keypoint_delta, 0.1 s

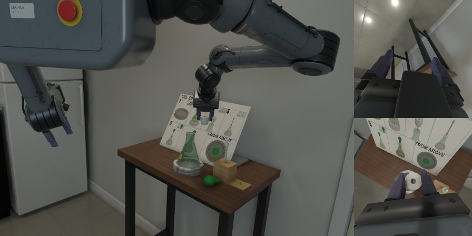R 123 245 1007, 7 81 59, 99 0 -12, 38. L -496 394 1096, 32 93 17, 25 -25 93, 94. Base. Camera 1343, 1 25 97, 100 -5 0

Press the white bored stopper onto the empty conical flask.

R458516513507500498483500504 L500500500 B500500500
